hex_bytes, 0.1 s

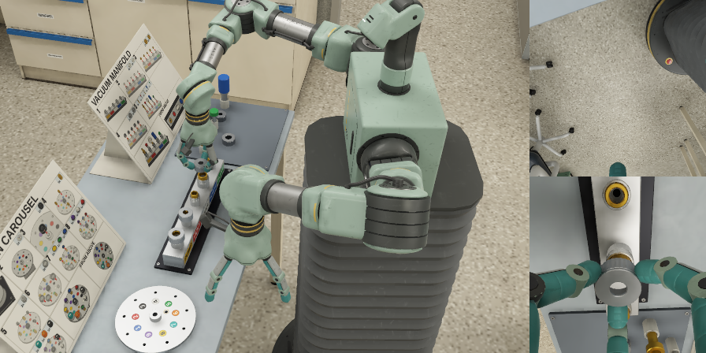R -160 1199 1341, 0 100 0, -70 0 72, 32, tips 0 -24 146, 21 12 146, -21 12 146. L -23 1028 818, 0 100 0, 0 0 100, 142, tips 0 82 147, 71 -41 147, -71 -41 147. Base. Camera 2190, 1 68 73, 100 -1 0

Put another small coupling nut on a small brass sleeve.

8947C48107FD7FC715E21800800800800800800800800800800800800800800800000800800800800800800800800800800800800
